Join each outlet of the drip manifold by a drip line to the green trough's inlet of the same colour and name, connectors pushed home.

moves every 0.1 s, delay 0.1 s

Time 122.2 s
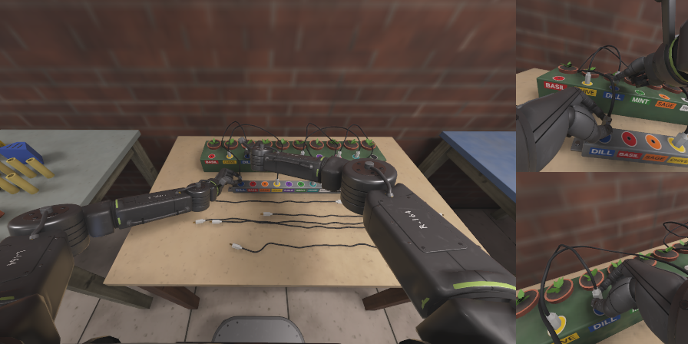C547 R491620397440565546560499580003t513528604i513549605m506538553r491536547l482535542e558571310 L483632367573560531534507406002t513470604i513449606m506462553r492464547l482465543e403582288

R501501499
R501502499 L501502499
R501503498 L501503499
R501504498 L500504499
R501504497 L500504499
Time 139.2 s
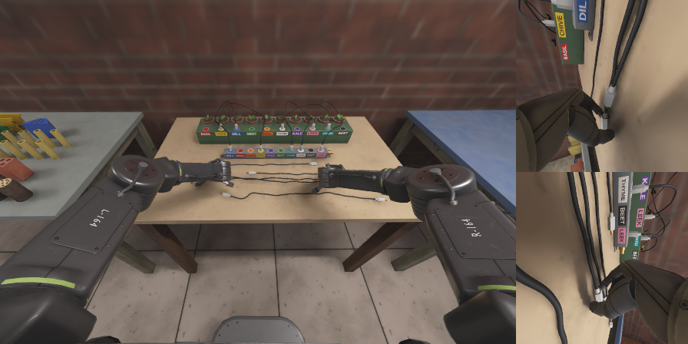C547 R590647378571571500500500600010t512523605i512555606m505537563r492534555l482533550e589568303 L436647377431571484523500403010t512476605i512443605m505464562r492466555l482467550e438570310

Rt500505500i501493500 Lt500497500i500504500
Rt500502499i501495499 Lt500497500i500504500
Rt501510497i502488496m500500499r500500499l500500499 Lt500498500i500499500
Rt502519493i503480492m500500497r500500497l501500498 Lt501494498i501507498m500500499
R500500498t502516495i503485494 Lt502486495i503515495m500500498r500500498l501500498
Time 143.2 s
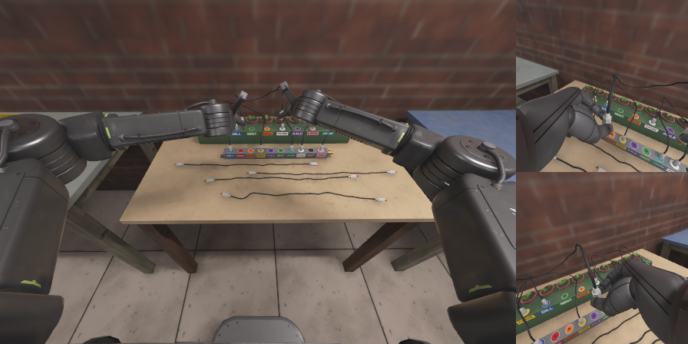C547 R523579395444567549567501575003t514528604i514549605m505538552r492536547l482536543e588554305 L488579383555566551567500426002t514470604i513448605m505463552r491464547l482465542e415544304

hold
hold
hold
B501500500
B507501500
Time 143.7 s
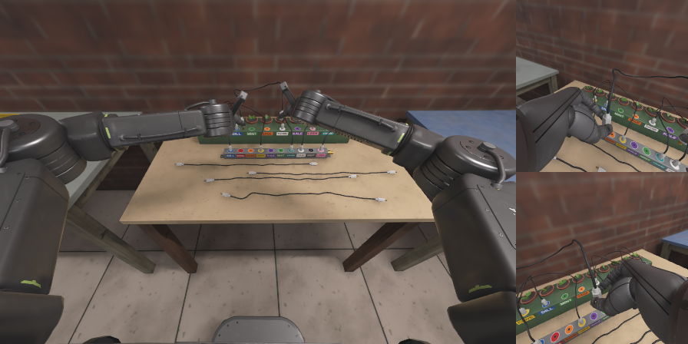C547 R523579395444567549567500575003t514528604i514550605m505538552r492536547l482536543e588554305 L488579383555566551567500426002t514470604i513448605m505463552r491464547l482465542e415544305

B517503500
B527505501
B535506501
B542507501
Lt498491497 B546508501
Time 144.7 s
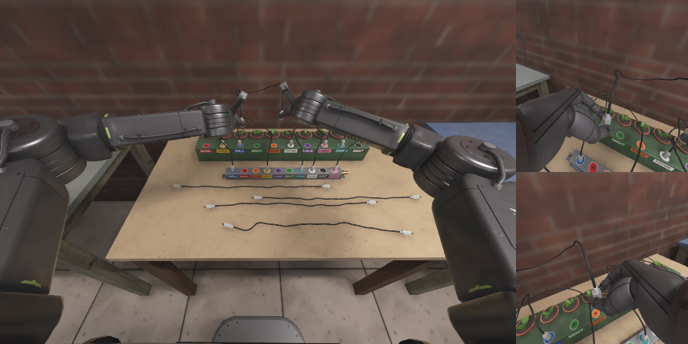C547 R523579394445567549567501575003t514528604i514550605m505538552r492536547l482536543e588554306 L488579382555566550567500426002t512470604i513448605m505463552r491464547l482465542e415544305

B519503501
B509501500
hold
hold
hold
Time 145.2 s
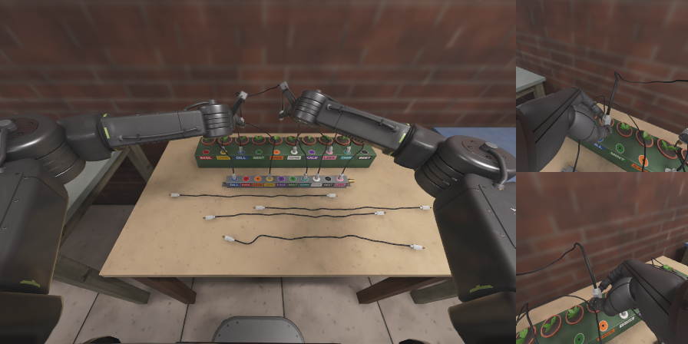C547 R523578394445567549567500575003t514528604i514550605m505538552r492536547l482536543e589553304 L488579382555566551567500426002t512470604i513448605m505463552r491464547l482465542e415544304

hold
hold
hold
hold
hold
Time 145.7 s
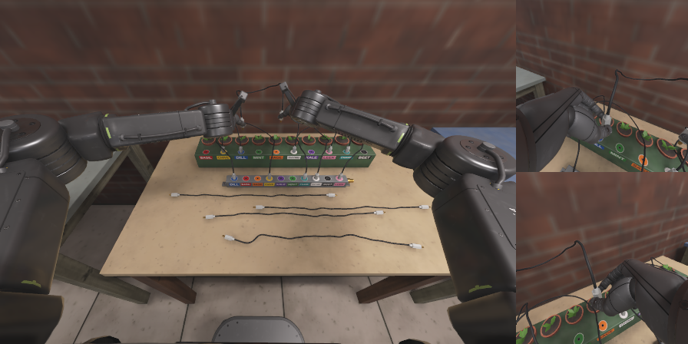C547 R523579395445567549567501575003t514528604i514550605m505538552r492536547l482536543e588554305 L488579383555566550567500426002t512470604i513448605m505463552r491464547l482465542e415544304

hold
hold
R500507502 L503509497501500500500
R500516504501500499500 L507519494502500501500
R500531509502500499500 L512537490503500502500
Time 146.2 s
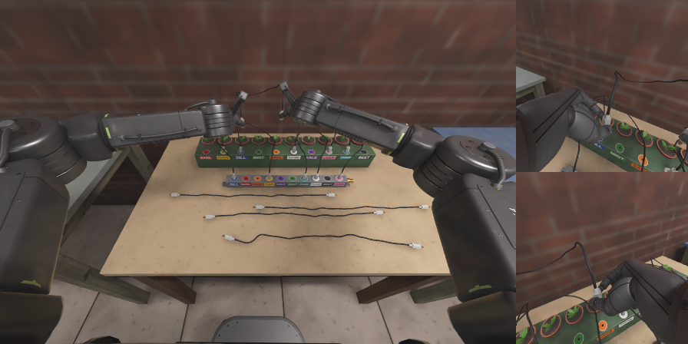C547 R523579395445567549567500575003t514528604i514550605m505538552r492536547l482536543e588554305 L488579383555566551567500426002t512470604i513448605m505463552r491464547l482465542e415544305

R499543513503500499500 L517552487505500502500
R499553516503500499500e483527504 L521563485506500502500e520536508
R499556516504500498500t499514495i501487495e481529503 L523567484506500502500
R499556514t500516494i502484493e479528503 L523568483506500503500e524552502
R500553511503500498500t500519493i503482492e479528501 L521567484505500503500e522564496
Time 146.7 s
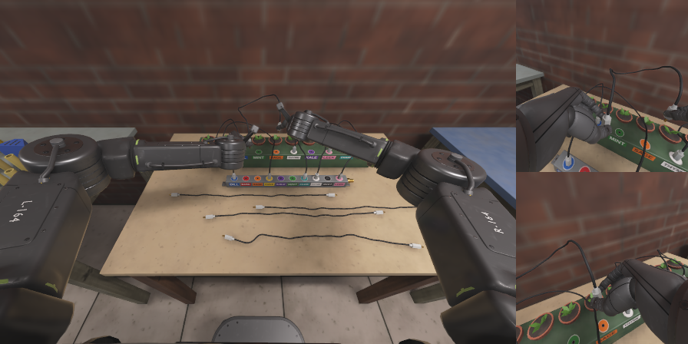C547 R523598401446566551566496575003t514528604i513549605m505538552r492536547l482536543e582565306 L495602378553564555567507427002t512470604i513448605m505463552r491464547l482465542e422559307

R499548507t501521492i504480491e481525500 L516563487504500502500e518569488
R499543503t501523490i504478490e484523499 L510558490503500501500t501490497i502510497e515564484
R500536500501500500500t502524489i505477489e487519498 L505549494t501487495i502513496e511553482
R500529499t501517493i503484493 L502541496t502485494i503515495e509542483
R501520498t500510497i502490497 L500529497t502482493i503517494e507530487
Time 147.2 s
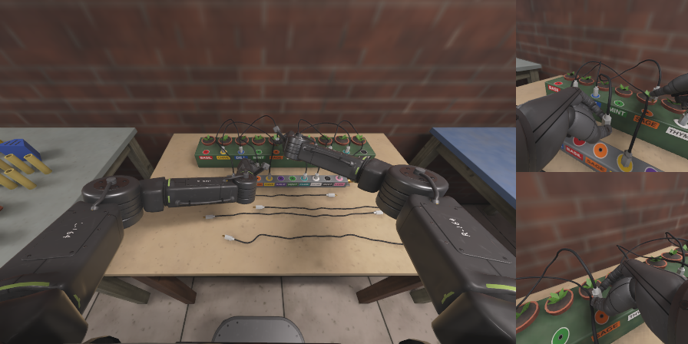C547 R522616404446566553566494575002t513529604i513549605m505538552r492536547l482536543e577573306 L501625374552563558567512427002t512470604i513448605m505463552r491464547l482465542e428583302

R500513498 L500519498t501485494i502515494e505521490
Ri502489496 Lt500491497i500509497
L499504499t501491497
R500501499 L499501499
hold
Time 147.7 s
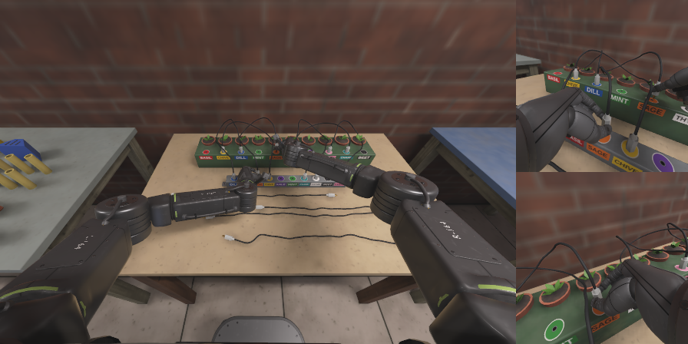C547 R522620404446566553566494575003t513528604i514549605m505538552r492536547l482536543e576575306 L501632374552563558567512427002t513470604i513448605m505463552r491464547l482465542e429588299

R500499499
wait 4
L500498499
hold
hold
L500499499
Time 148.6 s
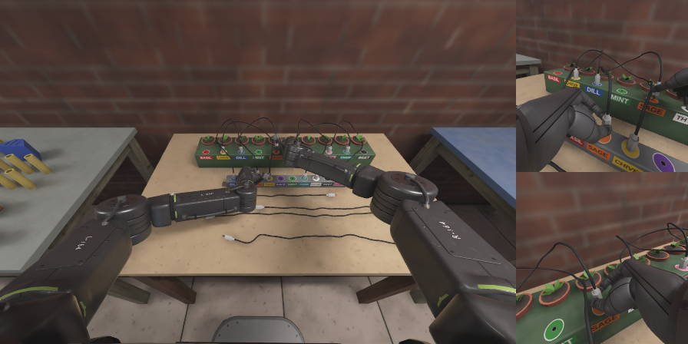C547 R522621404446566553566494575003t513528604i514549605m505538552r492536547l482536543e576575306 L501632374552563558567512427002t513470604i513448605m505463552r491464547l482465542e429588299

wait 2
R499500499 L499501498
R498501499 L498502497e500507496
L498502497e500509494
R499501498t501512496i501490497 L499502498e500510494
R499502498 L499503498e502508496
R500503498 L500504499
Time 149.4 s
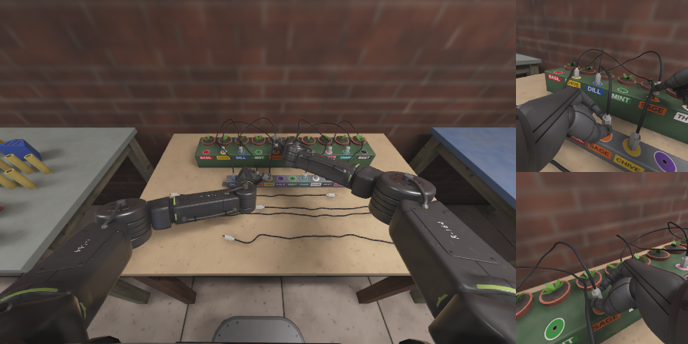C547 R522621404446566553566494575003t513528604i514550606m505538552r492536547l482536543e575576306 L500632374552563558567512427002t513470604i513448605m505463552r491464547l482465542e429591298

R501504499 L501504499
R501504499 L502504499
hold
Rt500512496i502487495
Rt500514495i503485494 Lt500488496i502511496
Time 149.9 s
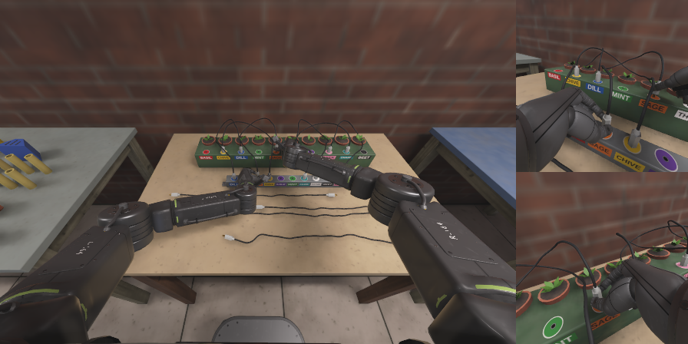C547 R522622404446566553566494575003t514528604i513550606m505538552r492536547l482536543e575576306 L501634374552563558567512427002t513470604i513448605m505463552r491464547l482465542e429592298

Rt500517494i503483493 L500501500t500486495i502514495
Rt500519493i503481492 Lt501484494i503516494
Rt501522491i503479490 Lt501482492i504518492
Rt501524490i504477489 Lt501480491i504521491
Lt501479491
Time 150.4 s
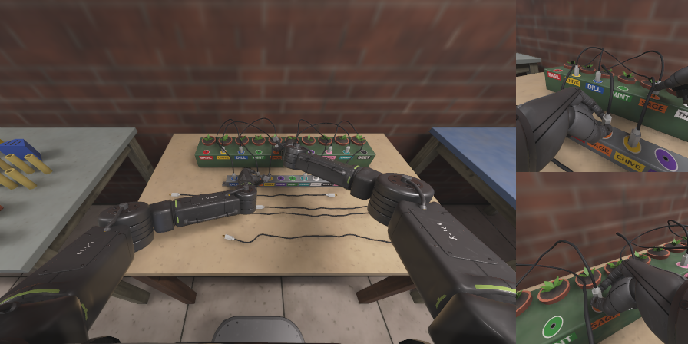C547 R522622404446566553566494575002t514529604i513549605m505538552r492536547l482536543e575576306 L501634374552563558567512427001t513469603i517449605m505463553r491464547l482465542e429592297

Lt501480491i500520491
Rt502527486i506473485 L500501500t503475488i504525488
R500502498t502529485i506471484 L500502500t503473486i505527487
R500504497 L501503500t504472486i505527486
R500506497i506470483 L501506500
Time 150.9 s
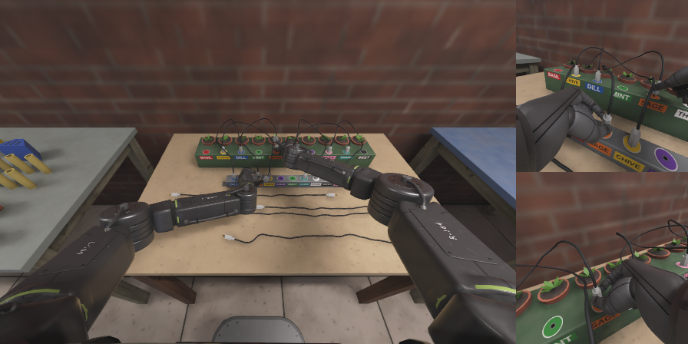C547 R522623404446566553566494575001t514530604i513549605m505538552r492536547l482536543e575577306 L501634374552563558567512427001t513469603i514449605m505463553r491464547l482465542e430592298

R500508498 L501508500
R499509498 L500509499t503472485
R499511498 L500511499
R499513499 L500513500
R499513499 L501512500
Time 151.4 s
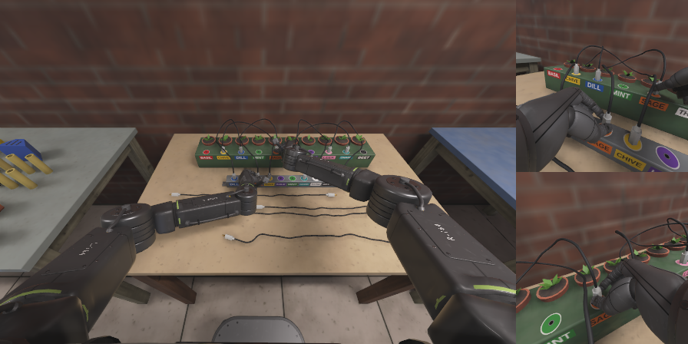C547 R523624404446565553566494575001t515530604i514550605m505538552r492536547l482536543e574578306 L501636375552563558567513427000t514468603i513449605m505463553r491464547l482465542e431594298

R499510499 L501510500
L501508500t500474486
R499505499 L501504500
R499501499t499527486 L501501501
R499498499 L501497501
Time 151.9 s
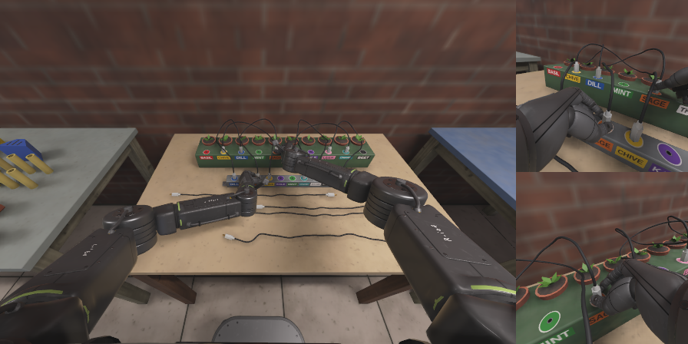C547 R522625405446565553566494575001t516531604i514550606m505538552r492536547l482536543e574579306 L501637375552562559567513427000t516467603i513448605m505463553r491464547l482465542e431594298

R499496499 L501495500
R500496499 Lt499475487i506529484
L500496500
R500497498
Rt499519492i504477489
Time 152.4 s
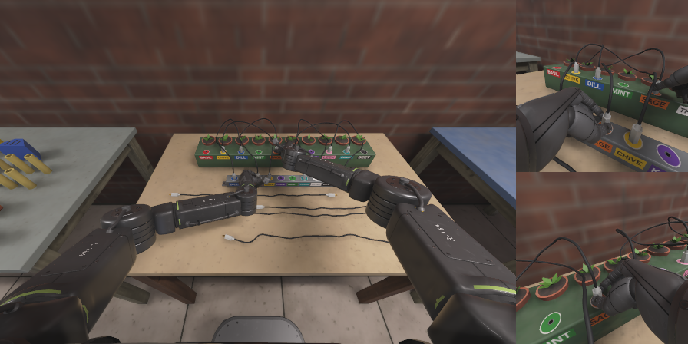C547 R522624404446566553566494575001t514530604i514550605m505538552r492536547l482536543e575578305 L501636374552563558567512427000t513468603i513448605m505463553r491464547l482465542e430593296

Rt498512496i502484494r500501500
Rt499515494i503481492
Rt500511496i503486495 L500498499t501482493i504520492
R500500498t500503499i500497499r500499500 L500499499t500496499i501505499
Rt501500500i497501500 L500500499t500501500i500499500
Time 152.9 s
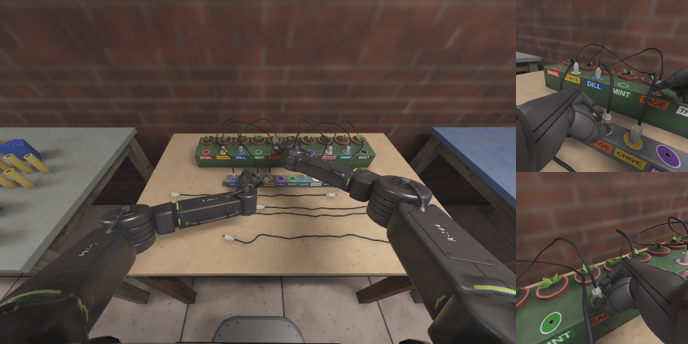C547 R522624403446566553566494575002t513529604i516550606m505538552r492537547l482536543e575578305 L501636374552563558567512427001t513469603i513448605m505463553r491464547l482465542e430593296

Rt500499500i498501500 Li500499500
Rt500499500i499501500 Lt500501499i500498499
Rt500498499i499502499 Lt500502500i500498500
R500499499t500493500i500506499m500500502r500500501l500500501 Lt500508500i500495500m500500502r500500501l500500501
Ri500506499m500498504r500499505l500498504 L500499499t500508501m500500505r501503503l501503503
Ri500504500m500499507r500499504l500499503 Li500498500r500502505l500501503
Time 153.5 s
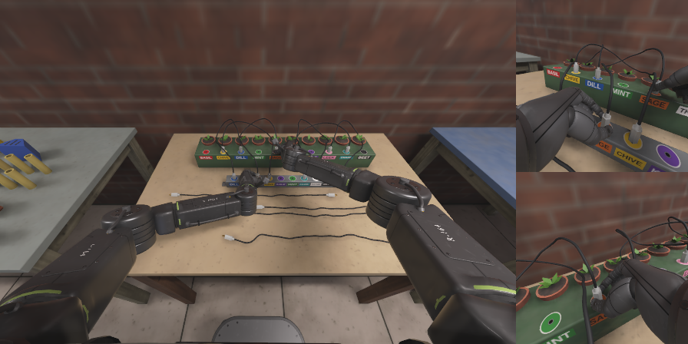C547 R522625404446566553566494575010t513524604i513556605m505538553r492535548l481535543e574578305 L501636374552563558567512427009t513475604i513443605m505463554r491464547l482465543e430594296

Rm500500505l501498504 Lm500500505r500501503l500501505
R500499498m500500505r500498503l500500502 Lr500500502l500501504
Rm500499503 Lr500499503
Rm500500503r500499502l500500501 Lm500500502l501500502
R501499498r500501502l501499502 Lr500500502
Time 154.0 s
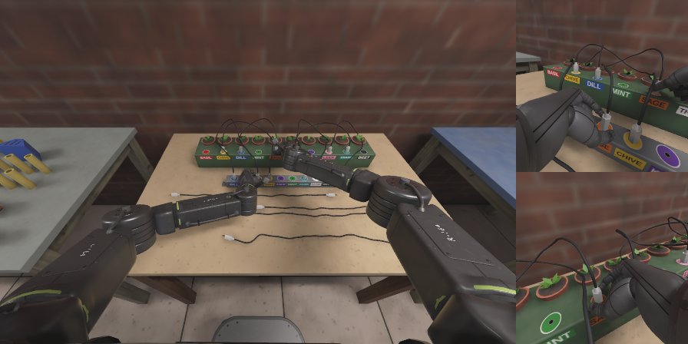C547 R522624403446566553566494575014t513521604i513559605m505536561r492533553l481534548e575578305 L501636374552563558567512427014t513479604i513441605m505463559r492466553l482467549e430594296

R502496497r500501502l501499502 L498497497m500500502
R505492494 L495492493r500500501e492494501
R510484490500499499500e518488498 L490485488499502501500r500500501
R514475486498496498500 L486476483498504502500m500500501
R516463483496491496500 L483464478495509504500
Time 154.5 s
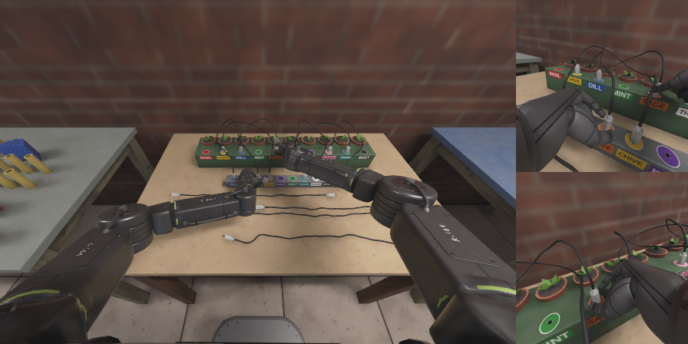C547 R524623402446566553566494575014t513520604i513559605m505537562r492534555l482533550e577577304 L500634373552563558567512427014t513479604i513441605m505463562r492466555l482467550e428592296

R517451483494485494500 L482452475492514506500e457465501
R517439484492479491500 L483441474489520509500e454451503
R517433485490475488500 L482435473486524511500e455441502
R517435482489474485500 L480436474485526514500e458437499
R519442477489475482500 L473444476485524517500e463439495
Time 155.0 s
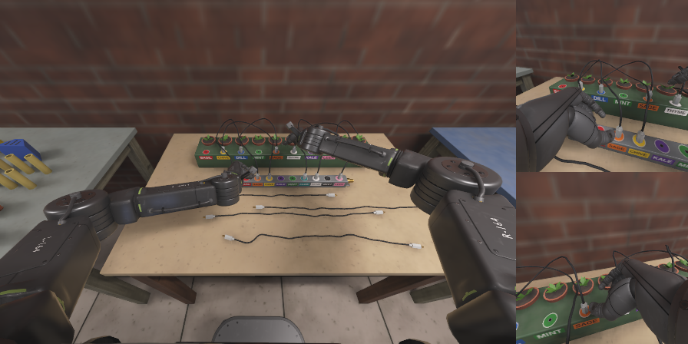C547 R530604396444575536550495587014t513520604i513559605m505537562r492534555l482533550e591561303 L493617364555573540551509414014t513479604i513441605m505463562r492466555l482467550e412578297

R523458469489479478500 L463458481487521522500e467445491
R526474462490484474500 L452473485489517526500
R529490455491488471500 L442487490491513530500
R532500451492490468500e519478483 L435497494492510532500
R534507449493492466500e517479483 L431504496494509534500
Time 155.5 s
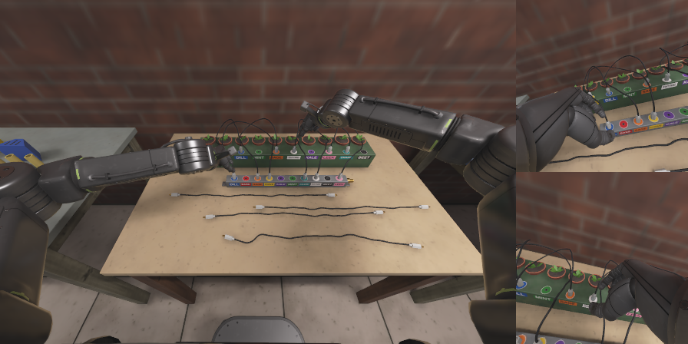C547 R541590382467594511523497597014t513520604i513559605m505537562r492534555l482533550e602542297 L475602355533594512523504403014t513479604i513441605m505463562r492466555l482467550e397556292

R536512449494492465500 L429507496494508535500
R537517453494493465500 L429508496495508535500e485486485
R539522457494493465500e506494493 L428508496495507535500e487482486
R542527463494493465500 L429509496495507535500e489479487
R542531468494493466500 L430509496495507535500e491479489
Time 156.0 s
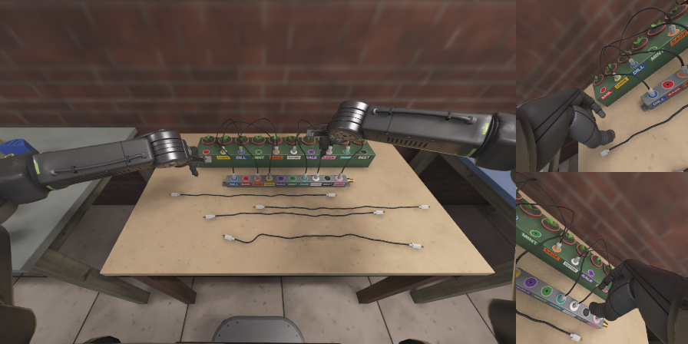C547 R557596364512599503511496599014t513520604i513559605m505537562r492534555l482533550e607537291 L446605354488599503510505401014t513479604i513441605m505463562r492466555l482467550e391549285

R541531473494494468500 L436508496495507532500e493484490
R536529477495495472500 L444507496496506528500
R527522483496496478500 L457506497497504521500
R518514488498497485500 L471503498498503515500
R510508493 L484502498
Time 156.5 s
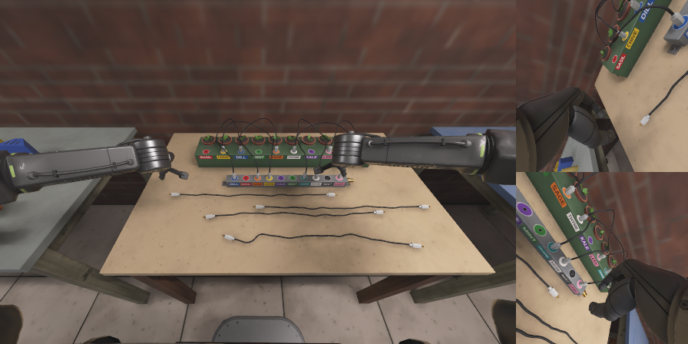C547 R572606355547588499503499600014t513520604i513559605m505537562r492534555l482533550e609538290 L423607353454589500501501400014t513479604i513441605m505463562r492466555l482467550e388545282

hold
L498499499
hold
R500499499 L500499499
hold
R500501499 L500501499
R500506500500500498500 L501507500500500502500
